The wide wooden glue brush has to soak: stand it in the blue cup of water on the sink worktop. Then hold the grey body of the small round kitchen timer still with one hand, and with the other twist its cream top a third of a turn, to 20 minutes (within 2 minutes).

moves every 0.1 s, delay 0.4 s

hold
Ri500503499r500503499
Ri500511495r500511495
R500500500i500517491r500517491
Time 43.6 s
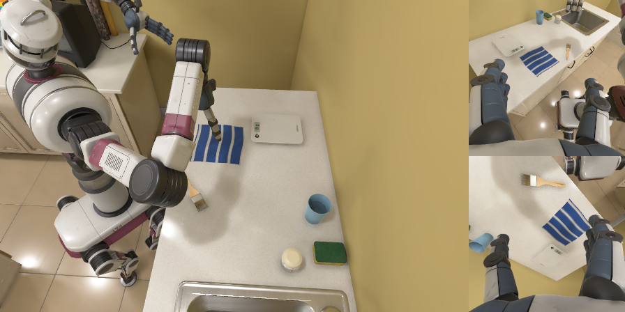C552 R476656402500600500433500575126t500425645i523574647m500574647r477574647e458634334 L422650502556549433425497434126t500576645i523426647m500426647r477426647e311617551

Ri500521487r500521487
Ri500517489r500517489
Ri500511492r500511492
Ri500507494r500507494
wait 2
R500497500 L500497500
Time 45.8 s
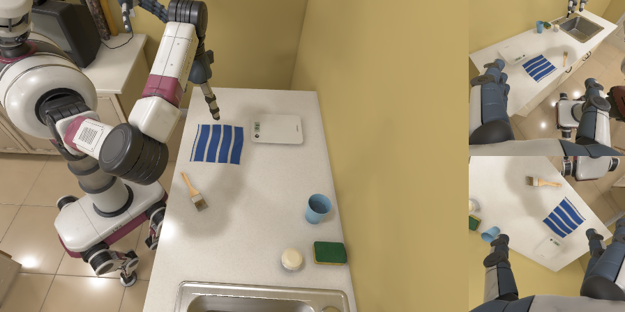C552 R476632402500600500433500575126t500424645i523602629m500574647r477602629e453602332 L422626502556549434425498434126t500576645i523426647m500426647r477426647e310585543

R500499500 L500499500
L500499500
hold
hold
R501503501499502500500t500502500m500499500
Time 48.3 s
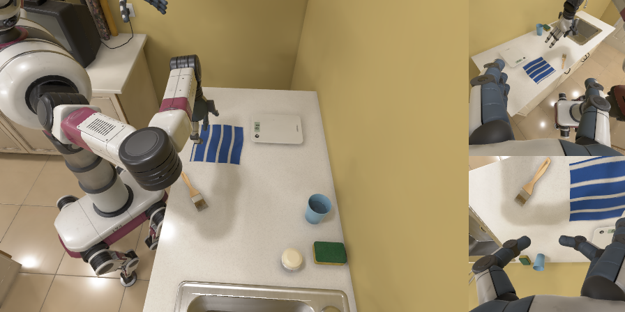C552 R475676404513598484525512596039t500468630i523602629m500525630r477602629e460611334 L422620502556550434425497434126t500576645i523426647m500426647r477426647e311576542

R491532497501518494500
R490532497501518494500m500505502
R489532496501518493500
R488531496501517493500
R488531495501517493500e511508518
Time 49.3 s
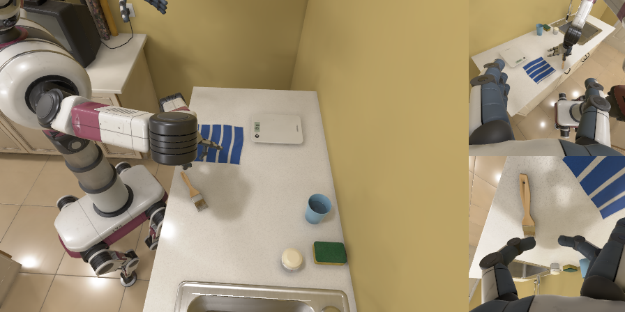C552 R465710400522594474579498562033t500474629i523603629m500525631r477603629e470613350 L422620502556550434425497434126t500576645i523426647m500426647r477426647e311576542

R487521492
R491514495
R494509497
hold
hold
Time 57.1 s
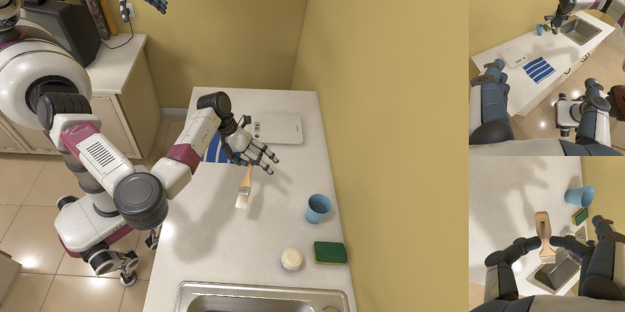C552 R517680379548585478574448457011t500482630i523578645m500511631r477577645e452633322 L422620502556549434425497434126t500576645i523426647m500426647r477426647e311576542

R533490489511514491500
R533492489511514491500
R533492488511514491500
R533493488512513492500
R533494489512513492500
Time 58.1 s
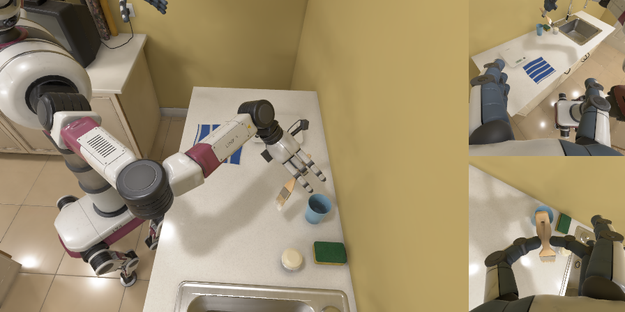C552 R553670367562577482524459412011t500482630i523577646m500511631r477578645e456623326 L422620502556550434425497434126t500576645i523426647m500426647r477426647e311576542

R533501490513512492500
R530502490513511493500
R526502491511510494500
R520502493509508495500
R514502496506505496500
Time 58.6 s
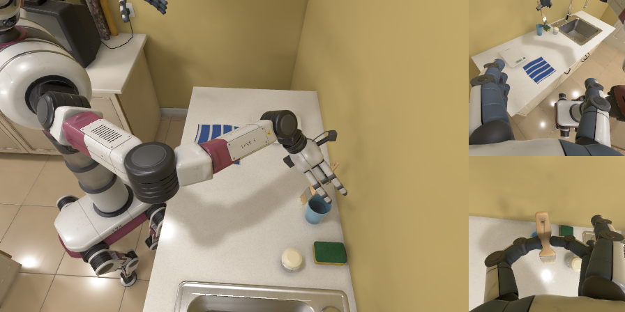C552 R570669361568571484499479402011t500482630i523577646m500511631r477578645e461617333 L422620502556550434425497434126t500576645i523426647m500426647r477426647e311576542

R507501498t500513492m500481487
R503500499501501499500t500509495i500499500m500487492r500498501
Rt500507496m500490494
Rr500499500
Ri500501500r500501500
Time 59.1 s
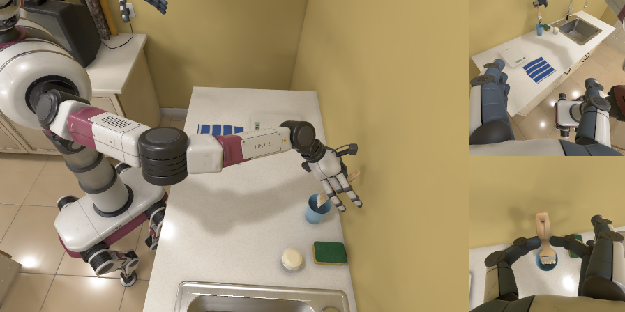C552 R581670358572568486484496401011t500482630i523577646m500511631r477578645e465615340 L422620502556550434425497434126t500576645i523426647m500426647r477426647e311576542

R499501500
R500505500
R501511501500500499500
R501520501
R500528501500501499500
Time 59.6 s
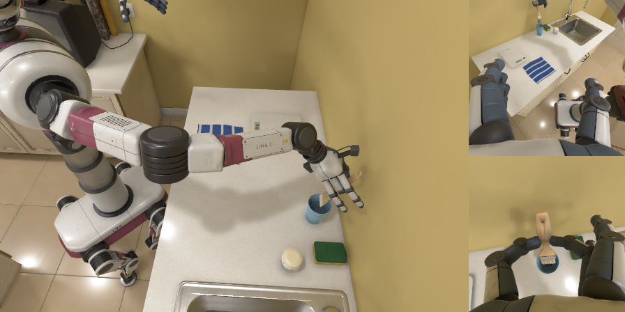C552 R581670357573567486483497401011t500482630i523577646m500511631r477577645e465615340 L422620502556550434425497434126t500576645i523426647m500426647r477426647e311576542

R498533501
R497536501
R497534501
R497530500
R497524500
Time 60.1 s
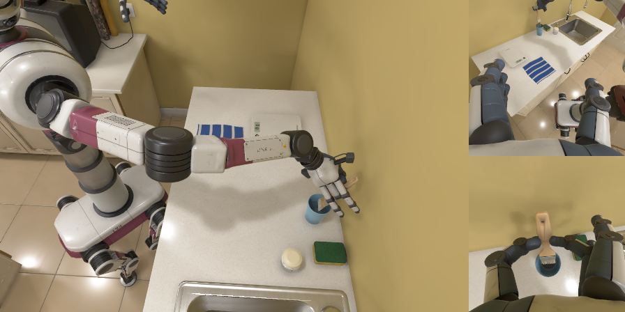C552 R581681358573566485482497402011t500482630i523577646m500511631r477578646e467617342 L422620502556550434425497434126t500576645i523426647m500426647r477426647e311576542

R498518500
R499511500
R499506500
hold
hold
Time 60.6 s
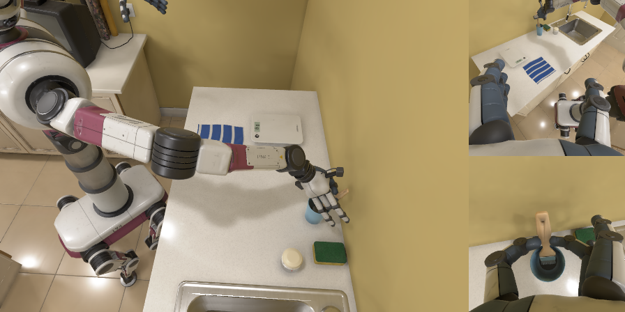C552 R580695358573566485482497402011t500482630i523577646m500511631r477578646e469621346 L422620502556550434425497434126t500576645i523426647m500426647r477426647e311576542

Ri500500499
Rt500504500i500502499m500493498r500502499
Rt500491511i500510495m500508511r500509495
Rt500468518i500517491m500536519r500517490
Rt500450515i500518489m500556515r500517489
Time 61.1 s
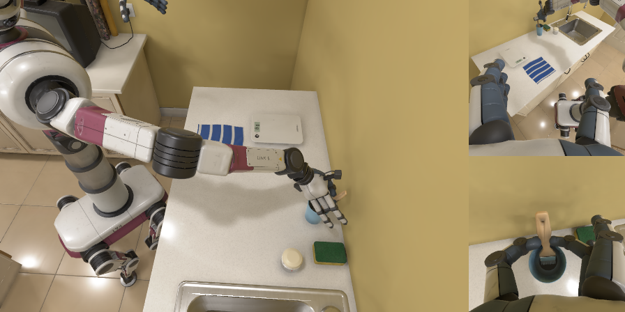C552 R580697358573566485482497402011t500482630i523577646m500511631r477578646e469622346 L422620502556550434425497434126t500576645i523426647m500426647r477426647e311576542

Rt500454506i500516489m500552504r500515490
Rt500470499i500511492r500511491
Rm500514497
Rt500494499
Rt500497499
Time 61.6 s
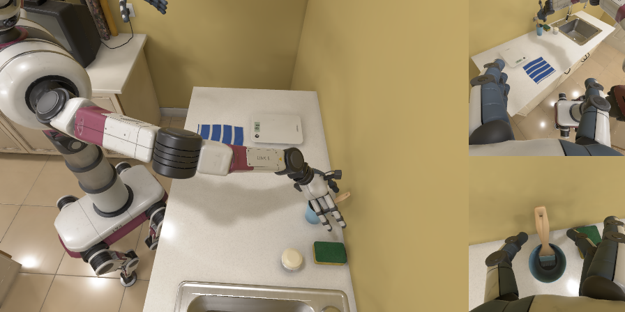C552 R580697358573566485482497402100t500442649i523596635m500560650r477596635e469622346 L422620502556550434425497434126t500576645i523426647m500426647r477426647e311576542

R499499500t500506499m500492500
R497495501t500509499m500488500
R493490502t500510499m500489500e494500487
R489483503t500508499m500490499
R484478501500499500500t500506499m500489499
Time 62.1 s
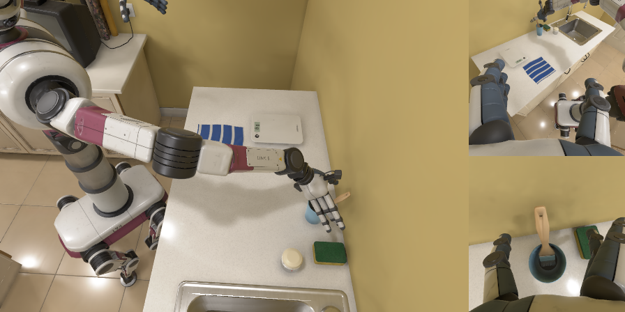C552 R579697358573566485482497402124t500429646i523601631m500572647r477598633e469621346 L422620502556550434425497434126t500576645i523426647m500426647r477426647e311576542

R479475500500498500500t500506500m500489500
R474478495500496499500t500506500m500495500
R470485488500493497500t500507500m500495500
R465496481499490496500t500508500m500496500
R462505473499486495500t500499500m500495500r500504496
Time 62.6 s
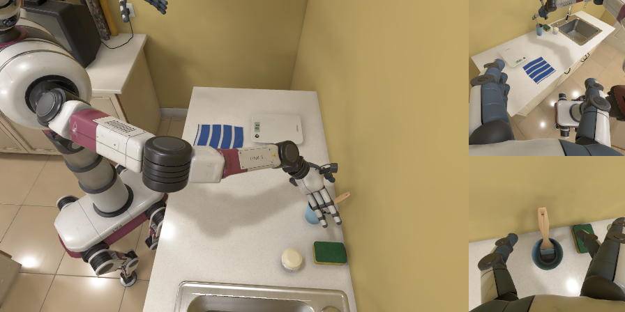C552 R573687359573566486484497401093t500442645i523601631m500553646r477598633e462622334 L422620502556549434425497434126t500576645i523426647m500426647r477426647e311576542

R460512467499484493500t500507500i500499500m500483499r500502498e436561465
R460517462499484492500t500502499i500502498m500499500r500504496
R461521461500484491500t500504499m500503500
R464525461501483490500r500504497
R470523466501486490500t500501500
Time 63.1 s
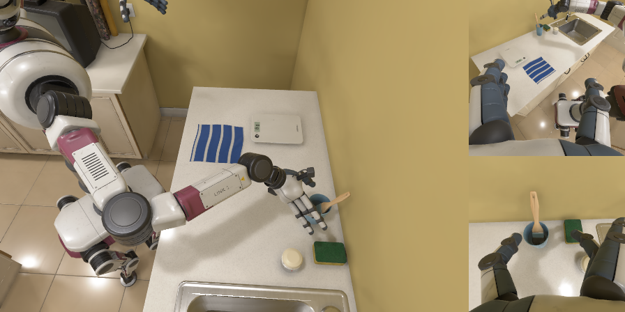C552 R555686349580561500503496400079t500447646i523600631m500544647r477598633e437648313 L422620502556549434425497434126t500576645i523426647m500426647r477426647e311576542

R481517475500491492500i500504497r500504496
R490512484500494495500r500503497
R494510487500496496500i500502498e505462492
R494509485500497496500e518447495
R493510488501496497500e522449500
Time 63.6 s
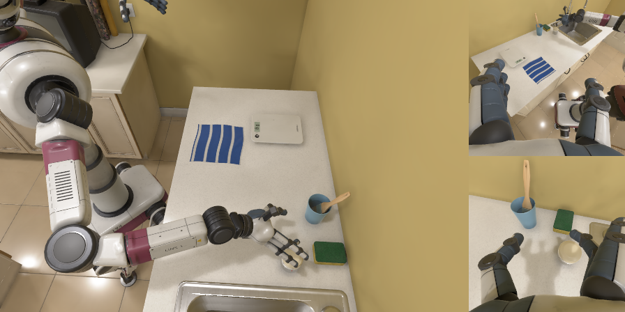C552 R538696332586547521527494404078t500451645i523601631m500546647r477600631e412652303 L422620501556549434425497434126t500576645i523426647m500426647r477426647e311576542

R492512489501495497500e521465504
R489522481502493494500e521485507
R486532470503490490500e526503511 Le500501500
R487533470503490490500
R491526477503492491500
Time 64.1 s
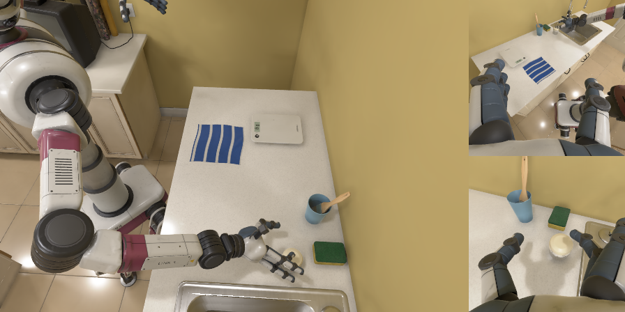C552 R535701326587542528534493406078t500451645i523603629m500546647r477602629e420631302 L422620502556549434425497434126t500576645i523426647m500426647r477426647e311576542

R494521482503495493500
R496516485501496495500
R497513489501497496500
R498509494
hold
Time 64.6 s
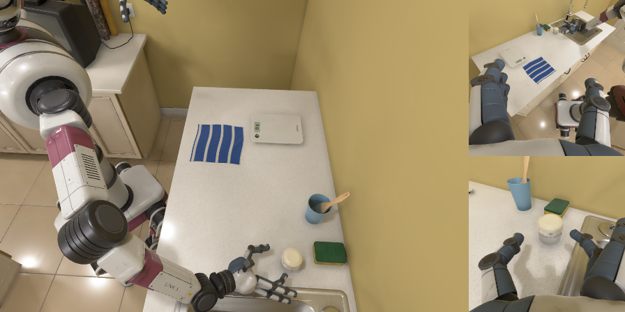C552 R529715313587526543546491412078t500451645i523603629m500546647r477602629e433637308 L422620502556550434425497434126t500576645i523426647m500426647r477426647e311577542

hold
hold
hold
R504502502
R508504505
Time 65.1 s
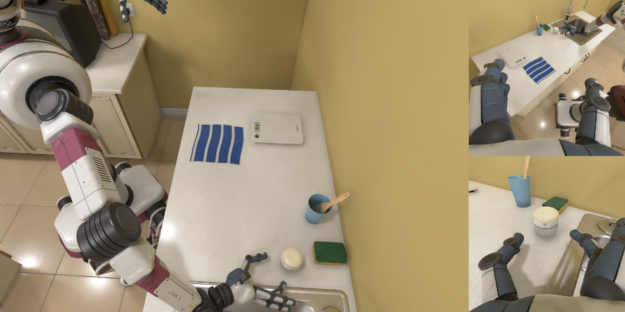C552 R528718310586522545548490413078t500451645i523603629m500546647r477602629e435644310 L422620502556549434425497434126t500576645i523426647m500426647r477426647e311577542

R514508508
R518511510499500500500
R521511511
R520509511
R518507510
R515507508
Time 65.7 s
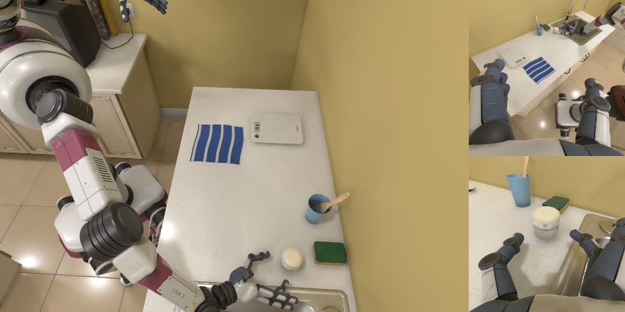C552 R532720313586522545548490413078t500451645i523603629m500546647r477602629e436649312 L422620502556550434425497434126t500576645i523426647m500426647r477426647e311577542

R511505506
R508503504
hold
hold
hold
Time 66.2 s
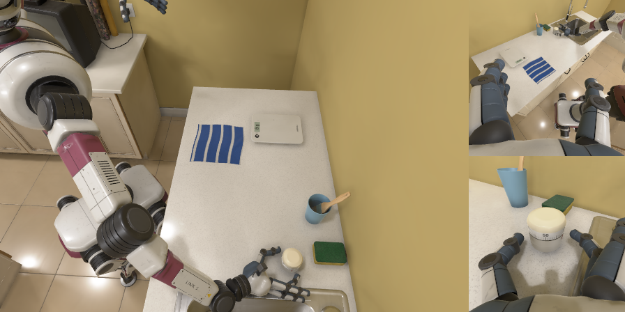C552 R542724317586523545548489413078t500451645i523603629m500546647r477602629e439658317 L422620502556550434425497434126t500576645i523426647m500426647r477426647e311577542

Rt500508500m500491500
Rt500512500m500488500
Rm500488500
Rt500511500m500494500
Rt500499500m500499500
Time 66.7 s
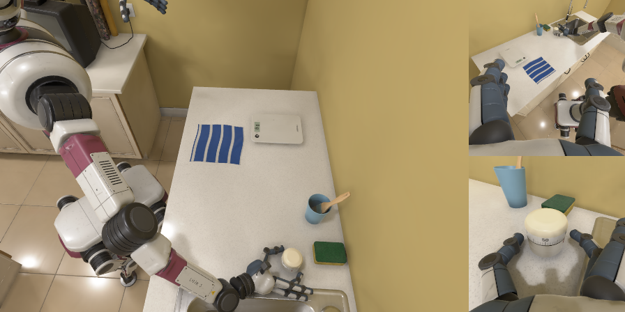C552 R543725318586523545548489413075t500452645i523603629m500545647r477602629e439659318 L422620502556550434425497434126t500576645i523426647m500426647r477426647e311577542

Rt500508499i500497503m500485498r500498502
Rt500516496i500494505m500471492r500494505
Rt500524494i500494505m500463487
Ri500494505m500465488r500494505
Rt500526494i500494505m500463487r500494505
Ri500494505r500493505
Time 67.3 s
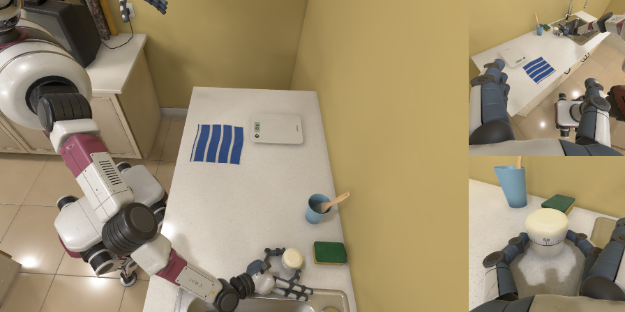C552 R543725318586523545548489413057t500461645i523602630m500536647r477602630e439659318 L422620502556550434425497434126t500576645i523426647m500426647r477426647e311577542

Ri500493505r500493505
Rr500493504
Rr500494504
hold
Ri500498501r500495503e503499502
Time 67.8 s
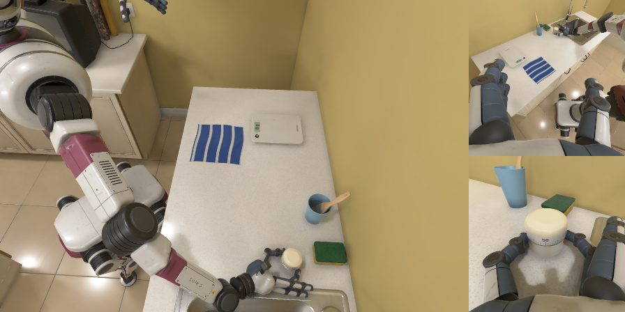C552 R543725318586523545548489413055t500461645i523593638m500535646r477592638e439659318 L422620502556550434425497434126t500576645i523426647m500426647r477426647e311577542

Rr500497501 Lt500498500i500502500m500502500r500502500
R500499501i500498501r500498501 Lt500490500i500510500m500510500r500510500
R499497501i500497502r500498501e503494498 Lt500488500i500512500m500512500r500512500
R497492506500499500500i500496502r500496502e504484495 Lt500489500i500511500m500511500r500511500
R495488512500498500500e504476493 Lt500492500i500511500m500511500r500511500
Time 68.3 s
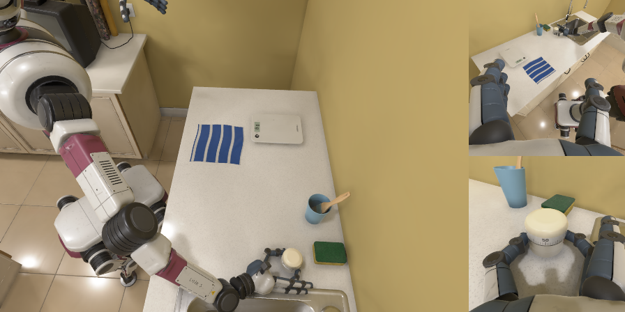C552 R543725318586523545548489413055t500461645i523588641m500535646r477585642e440659319 L422620502556549434425497434126t500576645i523426647m500426647r477426647e311576542

R491485524500496500500e507466493 Lt500493500i500511500m500511500r500511500
R487483534500495500500i500498501r500497501e516456499 Lt500494500i500511500m500511500r500511500
R483484544501494500500e531450514 Lt500494500i500510500m500510500r500510500
R481487550501494500500e541453532 Lt500493499i500504500m500504500r500504500
R486492535500496500500e533469529 Lt500492499i500504500m500504500r500504500e499507505
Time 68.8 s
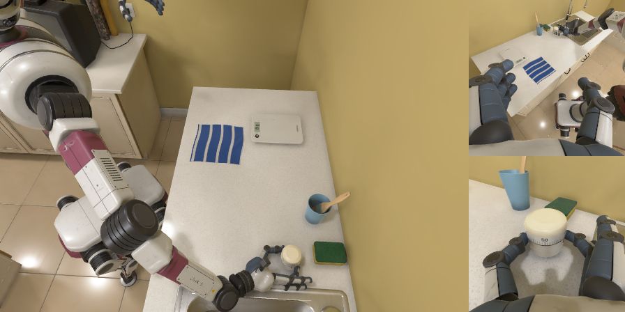C552 R542721322586523546550489414054t500462645i523583643m500534646r477581644e441649316 L422620502556550434425497434101t500562646i523443647m500443647r477443647e311576542

R493497516 Li500500499m500500499r500500499e498518512
Lt500496501i500505500m500505500r500505500e498525517
Lt500498500i500501500m500501500r500501500e498528517
L500500500t500496500i500503500m500503500r500503500e500528516
Lt500487499i500506500m500506500r500506500e501529515
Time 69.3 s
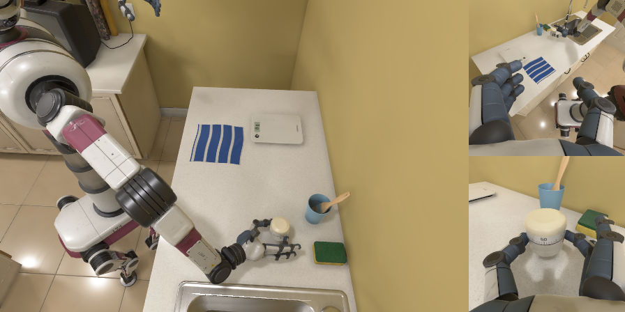C552 R534716342581523553557489418054t500462645i523581644m500534646r477578645e456630326 L422620502556550434425497434081t500552645i523453647m500453647r477453647e311580544

Lt500500499i500499500m500499500r500499500e502530514
Lt500501500e503529512
Le503529511
Lt500501500e505529510
Le507531509
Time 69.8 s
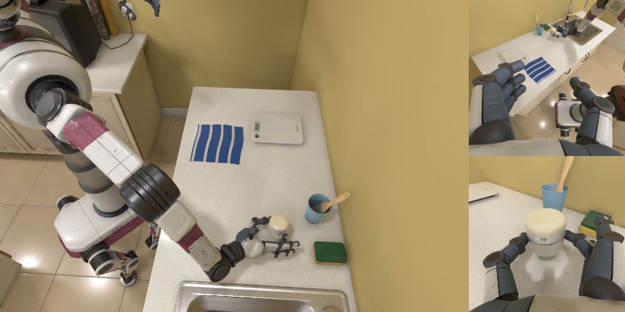C552 R534715342581523554557489418054t500462645i523581644m500534646r477578645e456630326 L422620502556550434425497434069t500544645i523458647m500458647r477458647e311594553

Le509529507
R496499510500499500500 L501502500500500501500e508524505
R488497530500497500500 L502505499500499502500e507511502
R482496546500495500500 L505511499499497505500e507502500
R479496552500495500500 L508517499499495509500e510497499
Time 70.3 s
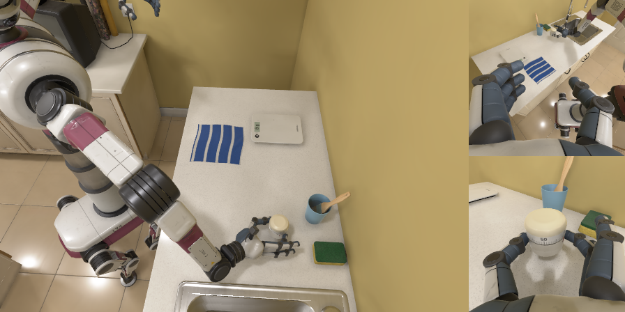C552 R534715342581523554557489418054t500462645i523581644m500534646r477578645e456630326 L422620502556550434425497434075t500547645i523455647m500455647r477455647e314609557

R479498552500495500500 L512524497498493512500
R479500552500495500500 L515529496499492514500
R478500552500495500500 L516531497499490516500
R478499552500495500500 L516531497499489516500
R477499552500495500500 L515531497499489516500
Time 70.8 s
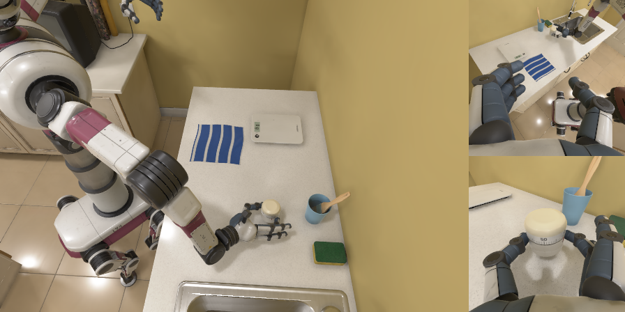C552 R526714360578523558561489422054t500462645i523581644m500534646r477578645e461624333 L425625501554554436429489430074t500547645i523455647m500455647r477455647e319611557

R477500551500496500500e498508497 L515532498499489516500e523493494
R477500551501496500500e498512496 L515531498500488516500e525494493
R477499551501496500500 L515531498500488515500
R477499551500496500500 L515529499501487514500
R477500552 L515529500501487514500
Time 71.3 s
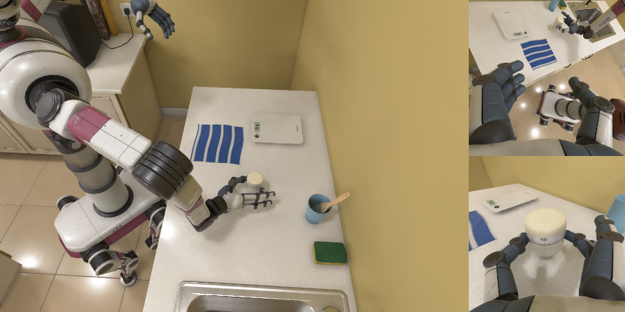C552 R515714388574523564567489427054t500462645i523581644m500534646r477578645e463624334 L433642500548567444448470420075t500547645i523455647m500455647r477455647e330606555

R477500552500498500500 L514528500501486514500
R476500552500498500500 L513528500501486514500
R476500551500498501500 L513528500502486513500e525497487
R476500551500498501500 L513527500502486513500
R476500551 L513527501502485512500
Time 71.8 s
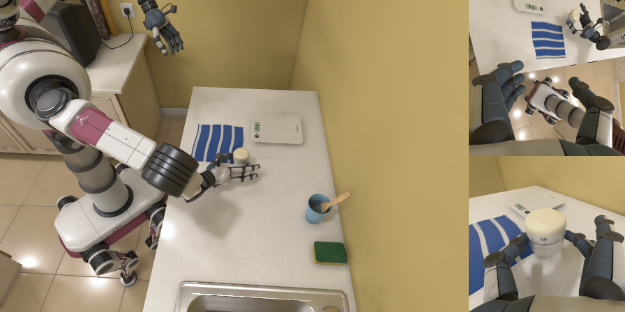C552 R503714415571523567570489430054t500462645i523581644m500534646r477578645e469629345 L440658499539579454477460411075t500547645i523455647m500455647r477455647e343603549

R475499551 L513525501503485512500
R475499551500499500500 L513525501503485511500
R475499551 L513524500503485511500
R475500551500500500500 L512524501504484511500e526504481
R475501551 L512523502504484510500e525504480
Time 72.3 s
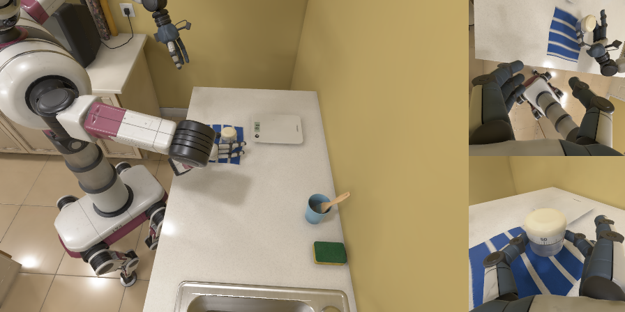C552 R491715441569523569572489431054t500462645i523581644m500534646r477578645e476635369 L447672500530589465511460409075t500547645i523455647m500455647r477455647e357601541

R475502550500501500500 L512523502504484510500e524506479
R474504550500501500500 L512522501505484510500e524507477
R474507549500501500500 L512522501505484509500
R475510549500502500500 L511521502506483508500
R476512545500502500500 L511520502506483508500
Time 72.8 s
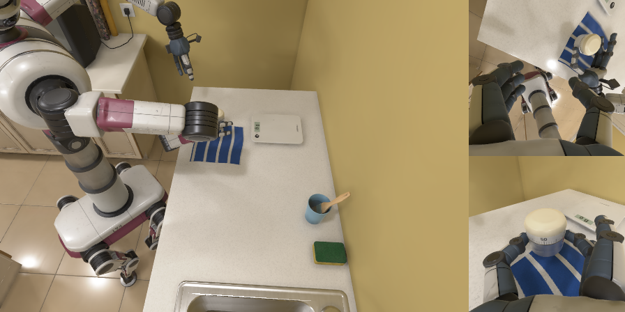C552 R478715468569523568572489431054t500462645i523581644m500534646r477578645e476642394 L453685500519595477542471414075t500547645i523455647m500455647r477455647e371603531

R479513539 L511519502506484508500
R484514530500501500500 L512518502506485507500
R489512520 L510516502506486506500
R494509510 L508513502505488504500
R498506504 L505508501504492503500
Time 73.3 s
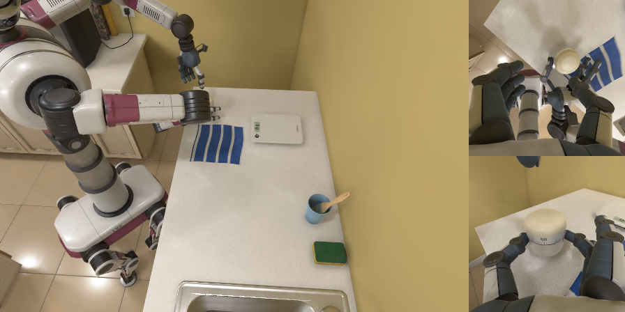C552 R466720493572523566569489428054t500462645i523581644m500534646r477578645e467653417 L459696502508599490570488429075t500547645i523455647m500455647r477455647e383609518

L503505500503496502500
R500501500
hold
hold
R500500499 L500503500
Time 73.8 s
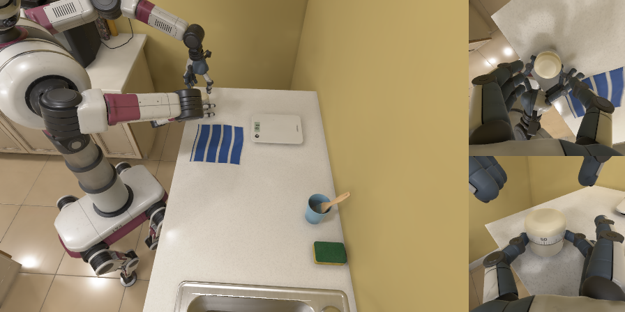C552 R462725501572523565568489428054t500462645i523581644m500534646r477578645e462657423 L463703503500600499583500444075t500547645i523455647m500455647r477455647e389616508

L500508500
L500514500
L499518501499500499500
L500520500
L500519500e501515501
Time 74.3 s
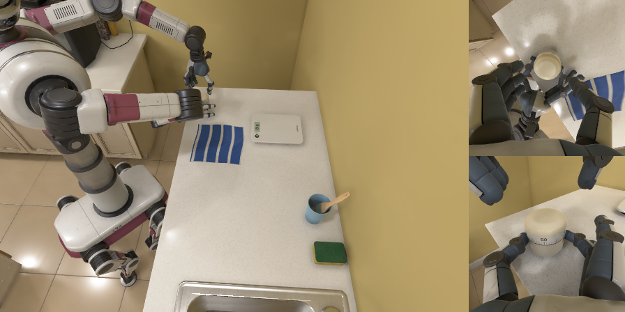C552 R462725500572523565569489428054t500462645i523581644m500534646r477578645e463657422 L463705503500600500583501445075t500547645i523455647m500455647r477455647e390617508

R500500500 L500517500e502515500
L500514500
L500509500
L500506500
hold
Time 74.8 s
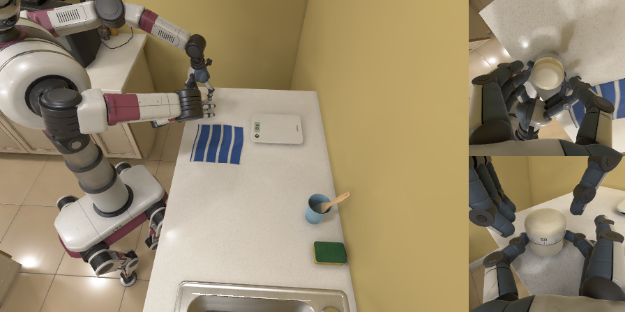C552 R462725500572523565569489428054t500462645i523581644m500534646r477578645e463657422 L463714503500600499583499445075t500547645i523455647m500455647r477455647e390624508

hold
hold
Lt500496500i500504500m500504500r500504500
Lt500488500i500512500m500512500r500512500
Lt500488500i500512500m500512500r500512500
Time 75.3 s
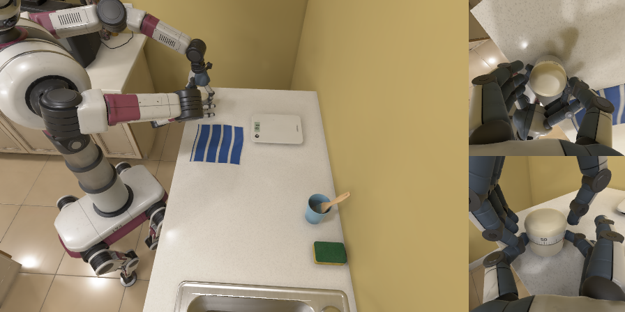C552 R462725500572523565569489428054t500462645i523581644m500534646r477578645e463657422 L463717503501600500583499445074t500547645i523455647m500455647r477455647e391626508

Lt500488500i500512500m500512500r500512500
Lt500499500i500499500m500499500r500499500
Lt500490498i500501499m500504499r500501499
Lt500481495i500505498m500509498r500505498
Lt500476494i500509498m500512498r500509498
Lt500478495m500513498
Lt500476494i500510499m500519497r500510499
